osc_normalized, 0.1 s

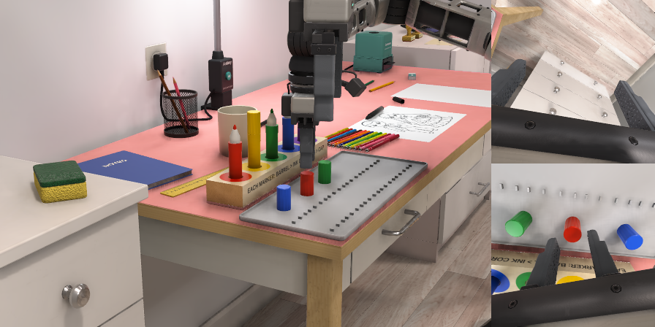R 444 -89 823, 0 0 -100, -1 100 0, 35. L 376 322 1022, 0 0 -100, 0 100 0, 110. Base. Camera 306 1178 1212, 18 -94 -30, -98 -19 -1

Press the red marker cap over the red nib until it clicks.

[0.000, 0.000, 0.000, 0.000, 0.000, 0.000, 0.36, 0.000, 0.000, 0.000, 0.000, 0.000, 0.000, -1.00, 0.000, 0.000, 0.000]
